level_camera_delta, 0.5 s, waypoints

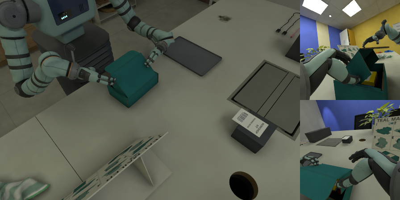R -192 540 551, 52 61 59, 73 3 -68, 70, tips 13 -2 104, 18 81 105, 4 81 105. L -37 619 706, -66 51 -54, -16 61 77, 44, tips 12 -11 105, 18 -68 106, 3 -68 105. Base. Camera 1470, -2 79 61, 100 3 0

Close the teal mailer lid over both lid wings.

R542504570514515515500t500500500i500501500m500500500 L500500500500500500497t501498500i499503499m501501500 B500500500
